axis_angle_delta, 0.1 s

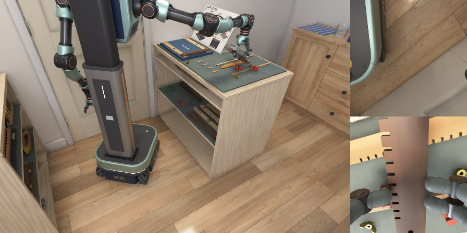R 331 -771 881, -8 -2 -100, 49 -87 -2, 33, tips 0 -26 130, 12 24 130, -12 24 131. L 79 284 429, 0 6 -100, 3 100 6, 126, tips 0 75 145, 12 -74 147, -12 -74 147. Base. Camera -1124 -601 1480, 77 15 -62, 19 -98 0

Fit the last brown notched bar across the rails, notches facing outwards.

right position: 0.0 0.1 0.1; gripper: 1.8; thumb: 0.0 2.1 -1.3; index: 0.0 -1.6 -0.7; middle: 0.0 -1.7 -0.8
left position: 0.0 0.0 0.0; rotation: 0.35 -0.93 -0.07 0.1
base: 2.2 4.5 -1.9
